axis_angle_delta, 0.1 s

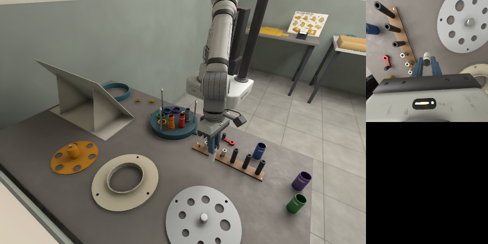R 580 310 130, 2 16 -99, 99 -10 1, 20. Base. Camera 989 458 578, -64 -44 -63, -60 80 5

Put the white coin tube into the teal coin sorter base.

position: -2.2 -4.8 1.6; rotation: -0.01 0.02 -1.00 0.5; gripper: 0.0
base: 0.0 0.0 0.0
